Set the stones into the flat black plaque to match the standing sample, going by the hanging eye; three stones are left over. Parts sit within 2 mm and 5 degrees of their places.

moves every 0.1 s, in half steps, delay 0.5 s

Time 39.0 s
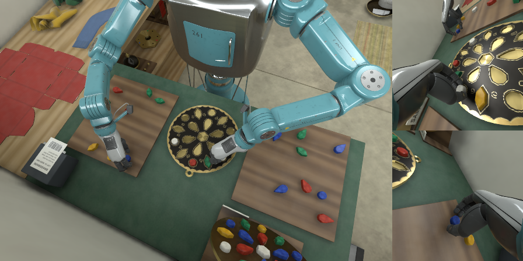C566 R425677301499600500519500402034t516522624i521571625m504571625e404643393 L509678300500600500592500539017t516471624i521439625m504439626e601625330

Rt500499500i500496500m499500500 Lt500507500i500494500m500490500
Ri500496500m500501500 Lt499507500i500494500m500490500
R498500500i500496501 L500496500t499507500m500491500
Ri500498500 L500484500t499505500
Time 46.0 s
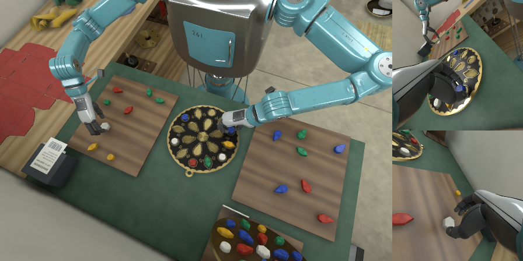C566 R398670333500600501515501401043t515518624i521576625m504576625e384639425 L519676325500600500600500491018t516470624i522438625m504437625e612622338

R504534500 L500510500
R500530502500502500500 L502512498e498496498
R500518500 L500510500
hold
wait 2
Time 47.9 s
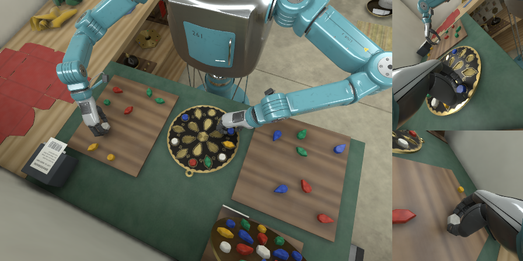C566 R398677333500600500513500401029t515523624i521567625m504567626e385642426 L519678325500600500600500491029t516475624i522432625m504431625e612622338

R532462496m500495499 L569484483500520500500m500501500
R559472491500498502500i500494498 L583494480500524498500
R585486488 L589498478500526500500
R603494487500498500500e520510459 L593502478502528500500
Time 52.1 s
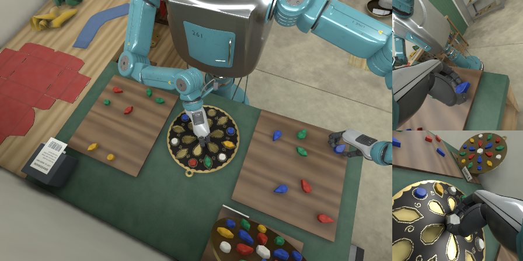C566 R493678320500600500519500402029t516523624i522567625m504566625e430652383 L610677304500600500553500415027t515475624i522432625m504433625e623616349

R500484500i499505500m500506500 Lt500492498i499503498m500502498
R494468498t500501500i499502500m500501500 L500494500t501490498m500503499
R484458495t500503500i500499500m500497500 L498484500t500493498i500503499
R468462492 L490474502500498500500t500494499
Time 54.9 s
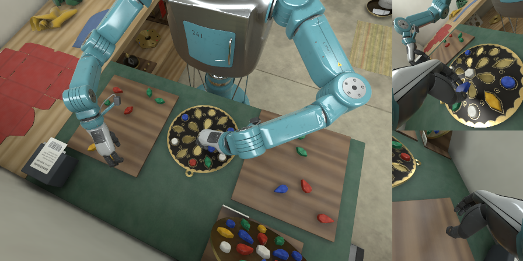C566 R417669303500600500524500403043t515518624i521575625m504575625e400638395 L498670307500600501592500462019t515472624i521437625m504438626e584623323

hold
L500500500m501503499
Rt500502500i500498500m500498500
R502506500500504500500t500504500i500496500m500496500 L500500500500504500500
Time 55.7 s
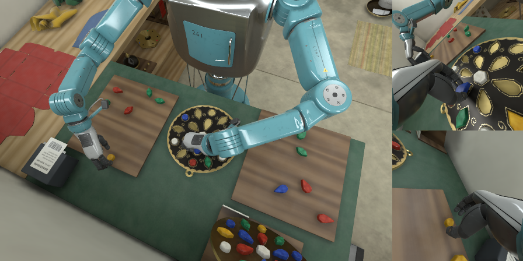C566 R409670302500600500523500403043t515518624i521575625m504575625e400637394 L488676307500600500594500467020t515472624i521437626m504438625e576626322

R500524500t500503500i500498500m500498500 L500512500
R500518500t500499500i500500501m500499500
Ri500499500 L498504500
L500502500
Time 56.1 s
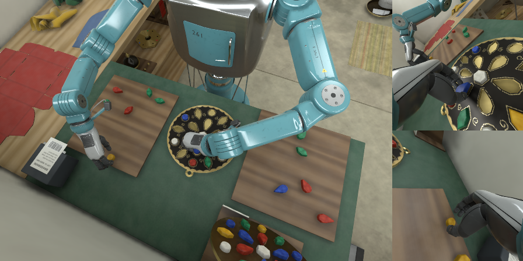C566 R410672302500600500518500402036t515521624i521572625m504572625e400638395 L487676307500600500593500462020t515472624i521437626m504438626e575626321

Rm500501500
hold
R498500500t500505500i500496500m500495500 L500502500500498498500t500496499i500502499m500502499
R496500500m500495500 L500502500500494498500t500501500i500500501m500501500
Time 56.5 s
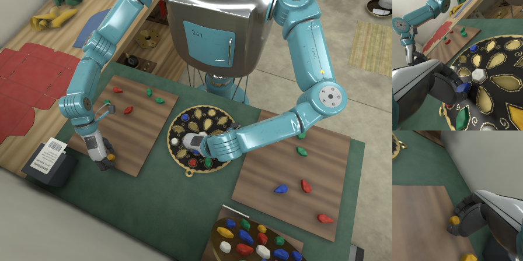C566 R410677302500600500516500401032t515523624i521571625m504570625e400640395 L487678307500600500592500460020t515472624i521437626m504438626e574627322

R494500500i500496500 L500502500500496500500i500499500m500499500
Rt500504500i500496500m500495500 L500500500500506502500t500501500i500498500m500498500
Rt500504500i500496500 L500502500500510500500t500501500i500496500m500497500
Rt500504500i500496500m500495500 L500502500500504500500t500503500i500496500m500496500
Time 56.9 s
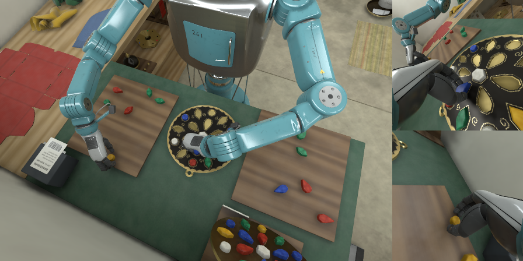C566 R410677302500600500516500401033t515522624i521570625m504571625e400640395 L487678307500600500592500460020t515472624i521438625m504438626e574627322

Rt500499500i500496500m499500500 L500502498498498500500t500507500i500490500m500491500
Rt500502500i500499500m500499500 Lt500508500i500490500
Rt500507498i500498499m500498499 L500494500t500507500i500491500
Rt501511497i499497498 L500484500t500502500i500494500
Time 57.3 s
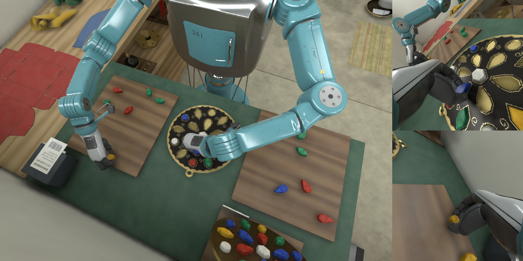C566 R409677302500600500516500401022t515528624i521565625m504564625e400640395 L487678307500600500591500459023t515474624i521436625m504436626e574627322

R500494500t500508498i499497499 L506470496500496500500t500498500i500499500
R500484500i500495499m500496499 L519460489500490500500t500496500i500503500e522474497
R508472504500498502500 L539462476500480500500m500501500e542472502
R521464511500492502500 L562476463500468500500i500503500
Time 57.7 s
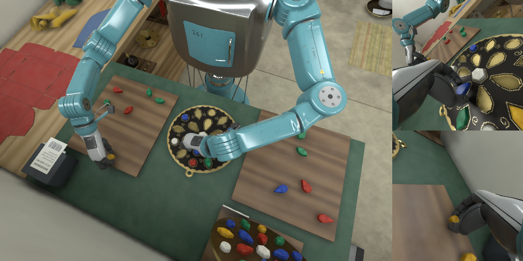C566 R409677302500600500516500401020t515528625i521563625m504563626e400640395 L487678307500600500591500459038t515481624i521428625m504428625e574627322

R545466520500482500500t500508498 L580490452502460500500
R570478533500470498500 L593498444502454500500
R592492543500460500500 L597500441500450500500
R606498551500456500500t501509497i499495498 L601500441500448500500
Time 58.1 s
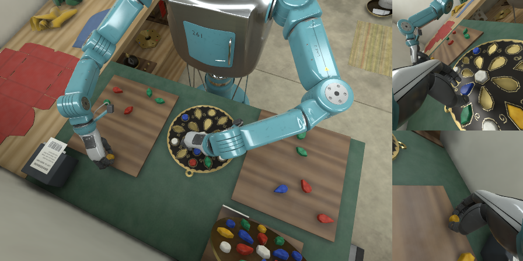C566 R409675302500600500516500401018t515530624i521563625m504563626e400640395 L490671305500600499593500464038t515480624i521426625m504427626e576624321

R616500554502452498500t501510497i499494498m501496498e504512504 L601500441500450500500e568482535
R615500556502450498500 L601500441500450500500
R616500554502450498500 L599500441500450498500
R617502556502452498500 L599500441500450498500
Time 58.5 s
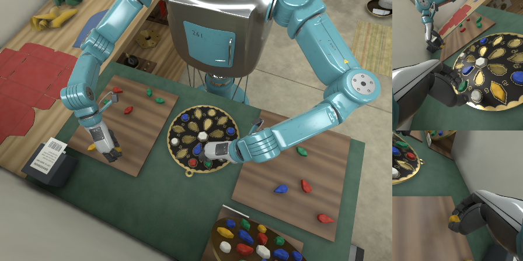C566 R420669307500600500531500405018t515530624i522563625m504563626e399639397 L507669295500600500600500493036t515479624i521428625m504428625e591621325

R618500554502452500500 L599500439500448500500
R616500554500450500500 L601502441500448500500
R616500554500450498500 L601502441500450500500
R615500556502452498500 L599500441498450498500
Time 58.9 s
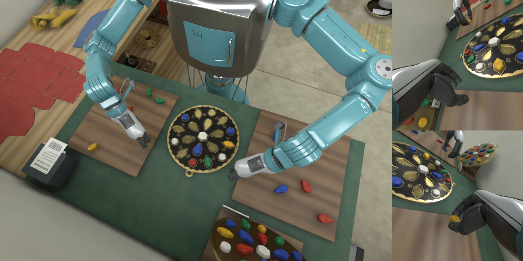C566 R443669318500600500561500421017t516530624i521562625m504563625e399642398 L528669283500600500595500530036t515479624i521428625m504428625e605618332

R613502556502454500500 L599500439498450498500
R612506553500454500500 L599502441500450498500e508490506
R600514547500456498500 L595502445500452500500
R582524538500464498500 L585502450498456500500
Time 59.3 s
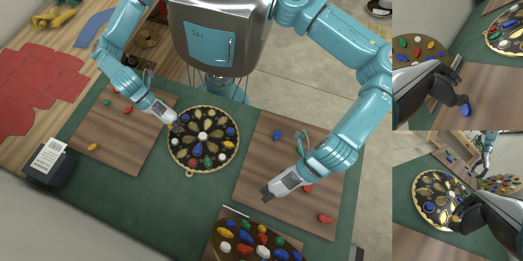C566 R468669329499600500585500447017t516530624i521562625m504563625e405645394 L549669270500600501578500563036t515479624i521428625m504428625e613617338

R559528529502476498500 L566504461498466498500
R533526516502488500500 L541504474500478498500
R514518507500494500500 L521504485500488498500
L508502494
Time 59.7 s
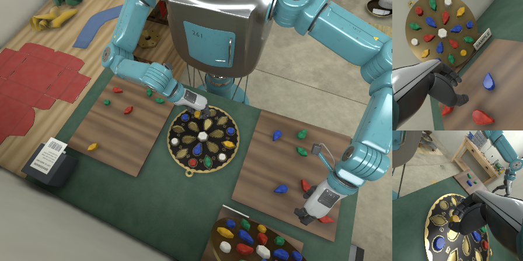C566 R491670341499600500598501478017t516530624i521562625m504563625e415647387 L570670258500600501551499586036t515479624i521428625m504428625e616616341

hold
hold
hold
R498502500 L498512498
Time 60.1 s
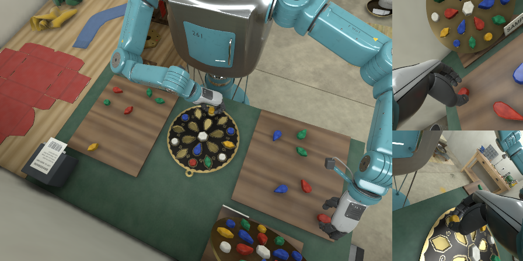C566 R502675346499600501600501494017t516530624i521562625m504563625e424650384 L582670251500600501531499595036t515479624i521428625m504428625e616616340

R498506500 L498524496
R498510500 L498532496
R498514500 L500528498498500502500
R500510500 L500518500
hold
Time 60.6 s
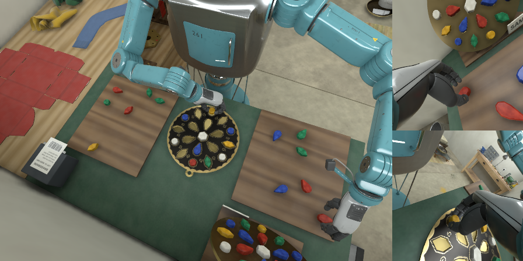C566 R502676346500600500600500494017t516530624i521562625m504563625e424650384 L582670250500600501530499595036t515479624i521428625m504428625e615616340

L500502500
hold
hold
Rt500505499i500497499m500498499 L504500500t500496500i500505500m500505500
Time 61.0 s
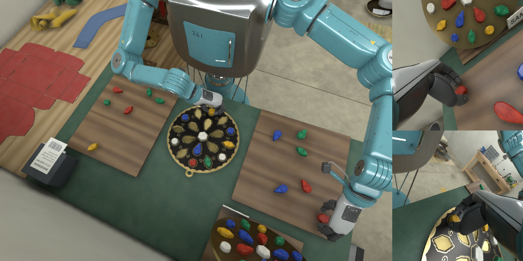C566 R502677346500600500600500494017t516530624i521562625m504563625e424651385 L582676250500600500530500595036t515479624i521428625m504428625e614618339

Rt500501500i500500501m500499500 L506500500
Rt500499500i500501500m500501500 Lt500496500i500505500m500505500
Rt500498500i500502500m500502500 Lt500496500i500505500m500505500
Rt500498500i500503500m500503500 Lt500496500i500505500m500505500
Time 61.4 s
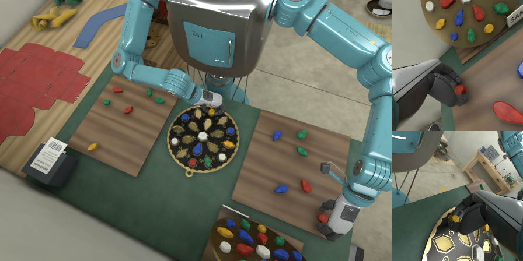C566 R502678346500600500600500494017t516530624i521562625m504563625e424651385 L582677250500600500530500595036t515479624i521428625m504428625e615618340

Rt500497500i500503500m500503500 Lt500496500i500505500m500506500
Rt500493500i500508500m500508500 Lt499500500i500505500m500501500
R500500500t500492500i500509500m500509500 Lt500497499i500502499m500501499
R500490500t500492500i500509500m500508500 L500500500t500492498i499503498m500502498
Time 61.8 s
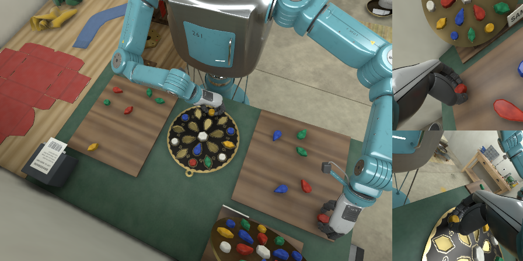C566 R502678346500600500600500494020t515528624i521563625m504564625e424651385 L583677250500600500530500595027t516475624i521433625m504433626e615618340

R498476500t500496500i500506500m500505500 L500498500t501488497i499505498m500503498
R488462503500496500500t500501500i499500500m500499500 L500488500
R476456507500490500500i500497500 L498478500i500506498m500504499
R455466514500484500500m500497500 L488470507500498500500i500507498
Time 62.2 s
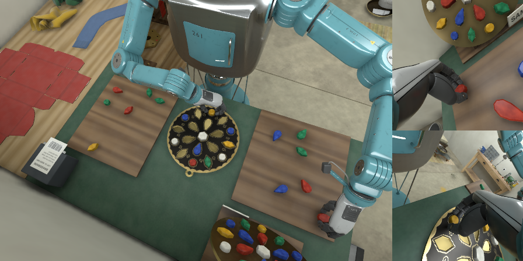C566 R502678346500600500600500494030t515524624i521568625m504569625e424651385 L583677250500600500530500595022t515474625i521438626m504437626e615618340

R439482519500478500500 L471466519
R425494522500472500500 L446474533500494500500
R417498524500468500500 L426486548502492500500
R413500526502466500500 L409496560502490500500
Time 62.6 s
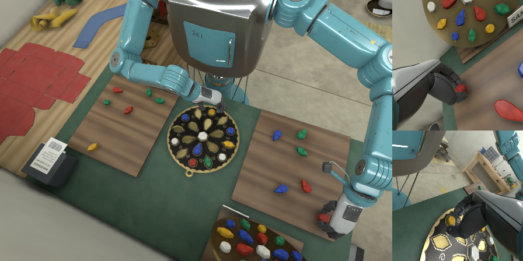C566 R500672346500600500600500496039t515520624i521574625m504574625e423649384 L583675250500600500530500595020t516472624i521437625m504437625e615618340

R413502526502466500500 L401498565500490500500e494494494
R415502526502468500500 L397500567500490500500
R415500526502468500500 L395498567502490500500
R415500526500468502500 L397502567502490500500
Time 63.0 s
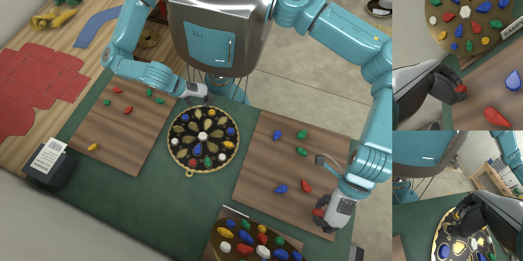C566 R487669350500600500599500513036t516521624i521572625m504572625e415647386 L575670255500600500527500596019t516472624i521438625m504437625e617616341

R413500524500468502500e457470528 L397500567500488500500
R413500526500466502500e449450528 L397500567500488500500
R413500526502466500500e449444530 L397500567502490500500
R415500526502468500500e455444530 L397500567502490500500
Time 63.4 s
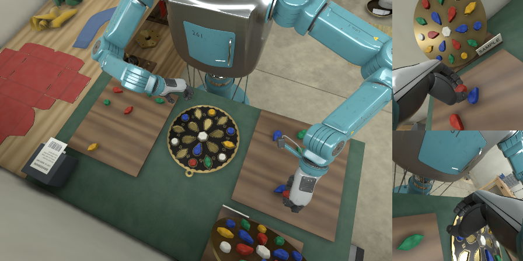C566 R469669356501600500593499536036t516521624i521572625m504572625e406645393 L554669268500600500520500598019t516472624i521438625m504437625e616615341

R415500526502468500500e458442530 L397500567502490500500
R415500526500468502500e462438530 L397500567500490500500
R413500526500468502500e469440529 L397500567500490500500
R413500526500468500500e473442529 L395498567500490500500
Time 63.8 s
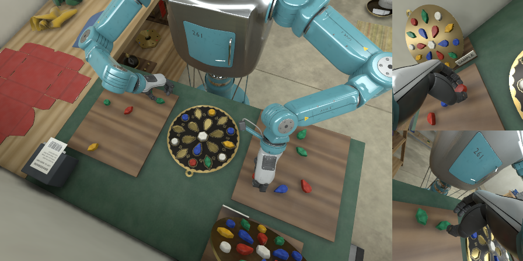C566 R451669361500600500582500558036t516521624i521572625m504572625e397639399 L533669282500600500512500599019t516472624i521438625m504437625e607618333

R415500526500468500500e477444527 L397500567502490500500
R415500524500468500500e483446525 L399504567502490500500e374508490
R417500524500468500500e487450523 L403510563500490500500e378488498
R423504524500470502500e489456521 L417518554500492500500e394476505
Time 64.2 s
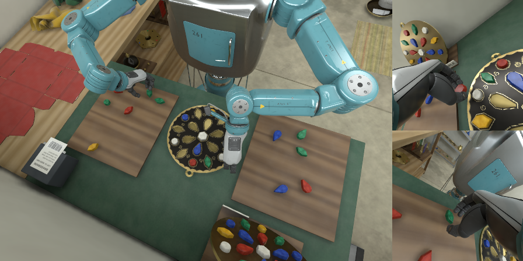C566 R433669367500600500566500575036t516521624i521572625m504572625e388627406 L511669296500600500505500600019t516472624i521438625m504437625e589621324

R433506521500474502500e493472518 L436526543500494500500e418474508
R453504514500482502500 L461526526500496500500e448482507
R474504509500488500500 L481520513e474490505
R488502503 L494512504t499490498e494496500
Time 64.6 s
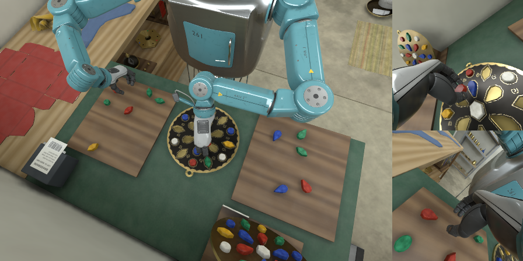C566 R415669372501600500547499588036t516521624i521572625m504572625e382616412 L490670310500600501497499600019t516472624i521438625m504437625e564624320

hold
hold
hold
R500514498 L498502498500498500500
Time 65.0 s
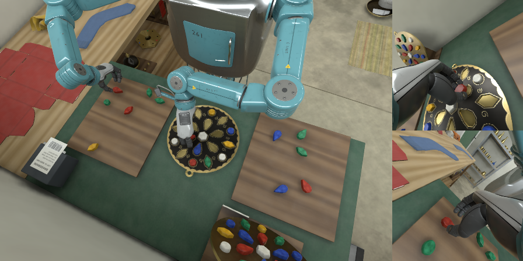C566 R402670376500600500533500595036t516521624i521572625m504572625e381610416 L478675318501600500493500600019t516472624i521438625m504437625e546619321

R498526498 L498506496
R498532498500498502500 L498510498
R500530500 L500512500
R500520500500500500500 L500510500
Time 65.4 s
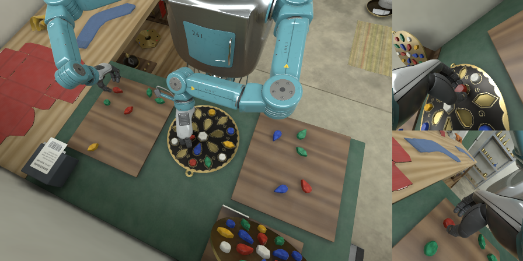C566 R402670376500600500531500595036t516521624i521572625m504572625e380610417 L478676318500600500493500600019t515472624i521438625m504437625e545619321

hold
hold
hold
R502500500t500504500i500496500m500495500 L500502500498494500500t501495499i500503499m500502499
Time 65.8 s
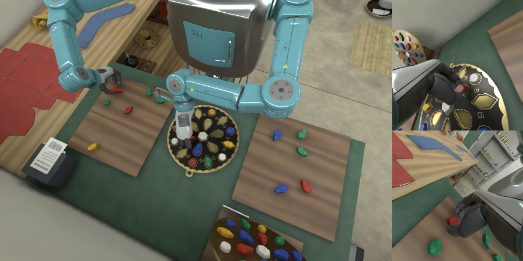C566 R401675376500600500530500595036t516521624i521572625m504572625e381612416 L477677318500600500492500600019t515472624i521438625m504437625e545620321

R504500498 L500502500498492500500t501500500i500500501m500501500
Ri500496500m500495500 L500502500500500500500t500501500i500499500m500499500
Rt500503500i500496500m500495500 L500502500500510500500t500502500i500498500m500498500
Rt499503500i500496500m500495500 L500502500500508500500t500502500m500497500
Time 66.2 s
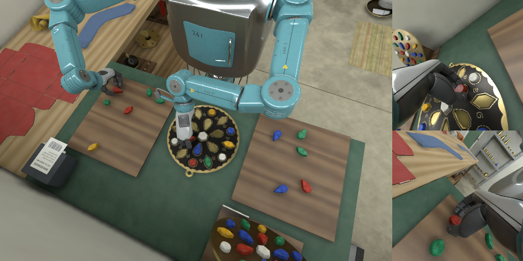C566 R401677376500600500531500595036t516521624i521572625m504572625e381613416 L477678318500600500492500600019t514472624i521438625m504437625e545620321

Rt499503500i500496500m500495500 L500502500500500500500t500503500i500497500m500497500
Rt500504500i500496500m500495500 Lt500507500i500492500m500492500
Rt500499500i500496500m500501500 L500500500t500508500i500491500m500491500
Ri500498500 L500490500t500507500i500491500m500492500
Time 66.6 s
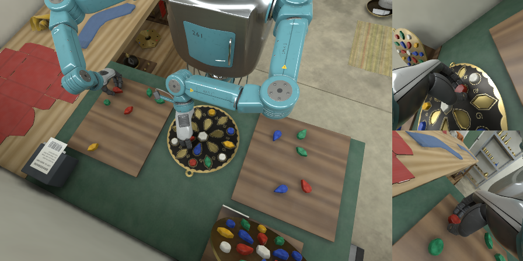C566 R402677375500600500531500595027t516525624i521568625m504567625e381613416 L477678318500600500491500600022t515473625i521437625m504436626e544620322

R500498500t500505499m500498499 L502476500
R500488500t501510498i500497499m500495499 L512464495500504500500t500499500i499500500m500501500
R502478500500502500500t501508499i500498499m500496499 L529460487500512500500t500497500i500503500
R516468493500508500500i499497499 L553470475500520500500m500503500e575472486
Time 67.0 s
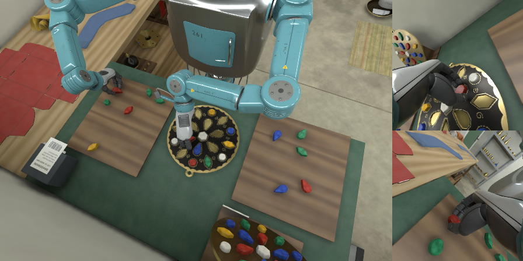C566 R402677375500600500531500595021t515527624i521563625m504563626e381613416 L477678318500600500492500600031t515477624i521431625m504431625e545620321

R535464486500514500500t500507499i499496499 L574482466500528500500e607474487
R561472473500526500500e509486474 L592494458500536500500t500499500e634480497
R586484464500538500500m500497499e514492465 L600500455502540500500e648486511
R604494457500548500500t499507498e518500457 L602500453502540500500e651490529
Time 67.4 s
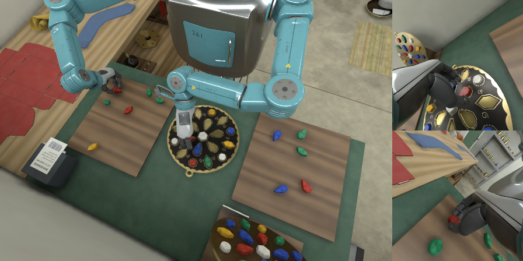C566 R402675375500600500531500595020t515528624i521563625m504562626e381612416 L479672317500600500494500600040t515481624i521426625m504426625e546618321

R614498451500552500500t499508498i500495499m500496499e522506455 L602500453500540500500e646490543
R619502450500554498500t500509497i500494498e524508455 L604500455500540500500
R619502450500556498500t500510497e524508457 L604502453500540500500
R619500450500556498500m501496498e526504457 L602500453500540500500
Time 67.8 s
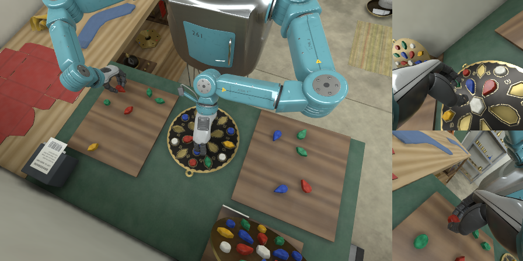C566 R411669371500600500544500590020t516528625i521563625m504562626e382610413 L495669310500600500516500599036t515479624i521428625m504428625e567613319

R621500450498554498500e530502455 L602500453500540500500
R621500448498554498500e534500456 L604500453502540500500
R621502450498556498500e538498454 L604500453500542500500
R619502450498556500500e542492452 L602500453500542500500
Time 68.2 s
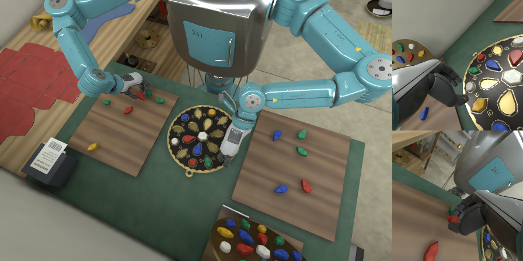C566 R435669362499600501574500568019t515528624i521562625m504562626e386610404 L516669300500600500544500590036t515479624i521428625m504428625e597611327

R619502450498554500500e551486448 L602500451500542500500
R619504448498554498500e559482447 L602500451500542500500
R614510451498552498500e567478447 L602502455500540500500
R596520459498544498500e562484455 L592504460500538500500
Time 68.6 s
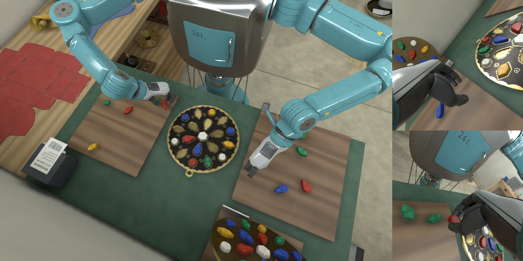C566 R459669351499600501594500534019t515528624i521563625m504562625e393611394 L538669290500600501568499574036t515479624i521428625m504428625e616610341

R574528468498534498500e556488465 L576504466498532500500
R545528478498522498500e537496478 L553504475498524498500
R523522489498512500500 L533502484498516498500
R508514496
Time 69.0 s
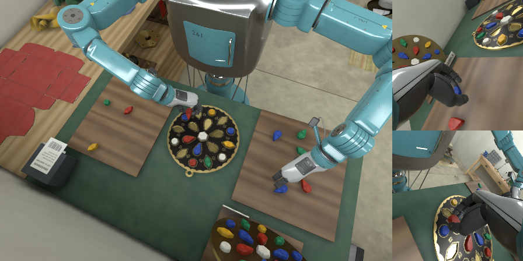C566 R484669341499600501600501496019t515528624i521563625m504562625e404608383 L560669280500600501586500551036t515479624i521428625m504428625e622610347

Rt499506499i500497499 L504500498
L500500500
hold
Rt500507498m500497499
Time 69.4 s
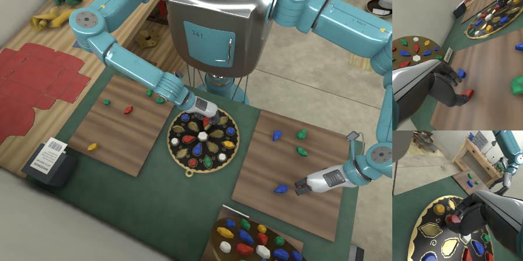C566 R497675335500600501597500475019t515528624i521563625m504562625e415605375 L574670274500600500595500532036t515479624i521428625m504428625e620611345

R500500498498498500500 L500508500
R500502498498494500500 L500518500500498500500
R500508498 L502528500500496500500
R500514500 L502532500
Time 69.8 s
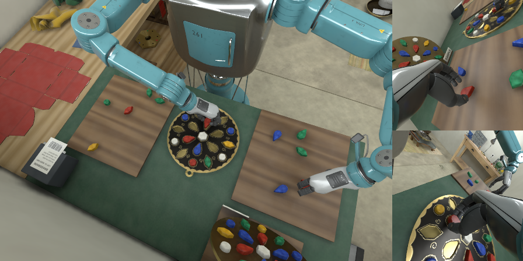C566 R498676335500600501597500474020t515528624i521562625m505562625e417605375 L575670273500600500595500531036t515479624i521428625m504428625e620611344

R500512502500498500500 L500524500
R500506500 L500512500
R500502500
R500502500
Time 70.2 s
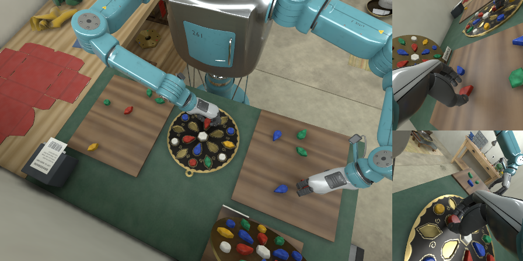C566 R498676335500600500597500476020t515528624i521563625m504562625e417606375 L575673273500600500595500532036t515479624i521428625m504428625e619611344

Rt500507499i500496499m500496499
Rt500506499i500497499m500497499 Lt500498500i500502500m500503500
R500502500500506500500t500502500i500499500m500499500 L500498498t500495500i500505500m500505500
R500502500500508500500t500499500i500501500m500501500 L500498496m500505500
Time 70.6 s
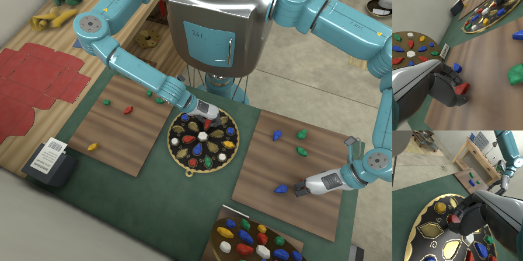C566 R498678335500600500597500477020t515528624i521563625m504562625e417608374 L575677273500600500595500532036t515479624i521428625m504428625e619613344

R500502500500500500500t500499500i500502500m500502500 Lt500496500i500505500m500505500
R500502500500490500500t500498500i500502500m500502500 L500500498t500496500i500505500m500505500
Rt500497500i500503500m500503500 Lt500496500i500505500m500505500
R500502500500500500500t500493500i500506500m500508500 Lt500496500i500505500m500505500
Rt499492500i500507500m500510500 Lt500499500i500501500m500501500
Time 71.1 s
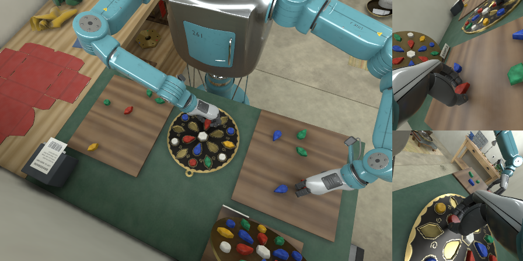C566 R498678335500600500597500475020t515528624i522563625m504562626e417607374 L575677273500600500595500532029t515476624i521431625m504432625e619613344

R500500500t500493500i499506500m500509500 Lt500494499i500503499m500501499
R498490500t500495500i499505500m500506500 Lt501490497i499505498m501502498
R498476500t500498500 L500500500t501489497i499506498m501503498
R494462504500494500500t500502500i500500501m500499500 L500490500t501489497i499507498m500505498
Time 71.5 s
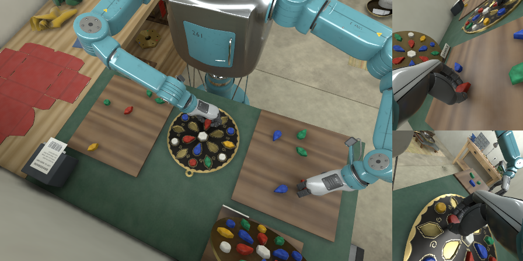C566 R498678335500600500598500478025t516526624i522566625m504565625e417608374 L575677273500600500595500532021t515472625i521436626m504437626e619613344

R486458509500486500500t500504500i500498500m500497500 L498480502
R469468515500474500500 L488470507500498500500
R457482520500462500500m500498500e473514515 L471466515500496500500
R449494526502454500500e475520515 L447472525500492500500
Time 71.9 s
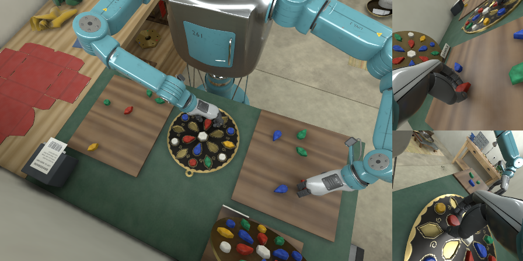C566 R498677335500600500597500477041t515518624i521573625m504575625e417608374 L576677273500600500595500532020t515471624i521437625m504437625e619613344

R445498529502450500500e477522515 L424486536500488500500
R442500531502448500500e479522515 L408494546500486502500
R442502531500448500500e483516511 L399498551500486502500
R443502529500448500500e488510509 L395498553502486500500
